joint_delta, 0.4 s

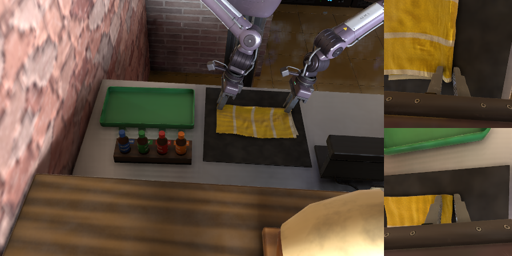R joints 105 -10 -123 82 -69 10 76, 472 25 20, 17 -22 -96, -96 -27 -10, 21. L joints 104 76 -122 122 -56 -4 57, 407 265 21, 16 -23 -96, -96 -26 -10, 18. Torso joints 772. Base. Camera 1443 202 991, -64 -19 -75, -31 95 3

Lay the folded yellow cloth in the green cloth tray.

R495489494468499511482479 L498491504479501513493482 B500500500
